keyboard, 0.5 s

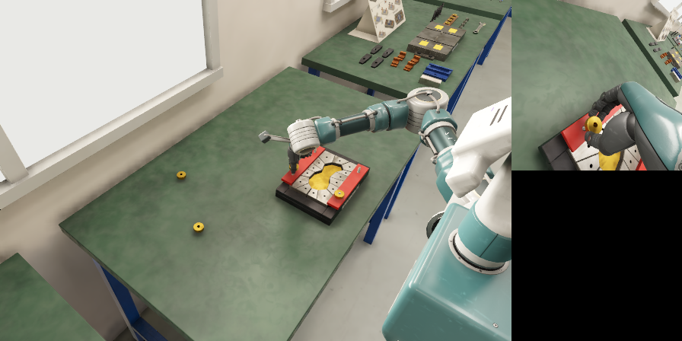R 136 762 826, 1 100 0, 13 0 99, 21, tips 14 27 124, 23 62 125, 5 64 125, -10 43 56, -22 42 51. Base. Camera 1696, 2 69 72, 100 -2 0

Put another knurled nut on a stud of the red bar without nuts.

> a2 f1 s2 x15 thumb 1 1 -1 index 0 1 1
